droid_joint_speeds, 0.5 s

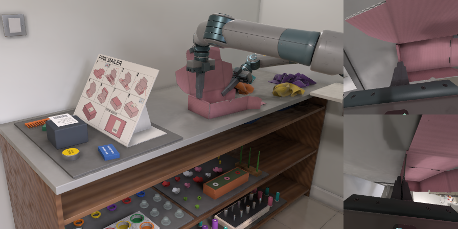R joints 69 46 -82 74 -47 48 -71, 737 -193 890, 22 81 -55, -96 29 4, 2. L joints 97 9 -110 64 -75 77 -146, 730 39 933, 0 1 -100, -30 -96 -1, 0. Torso joints 702. Base. Camera -78 1256 1381, 58 -73 -35, -78 -63 2

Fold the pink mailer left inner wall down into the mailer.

[0.00, -0.02, 0.00, -0.03, 0.01, 0.01, -0.01, 1.00, -0.05, -0.02, -0.01, -0.04, -0.02, -0.02, -0.02, 1.00, -0.001, 0.000, 0.000, 0.000]
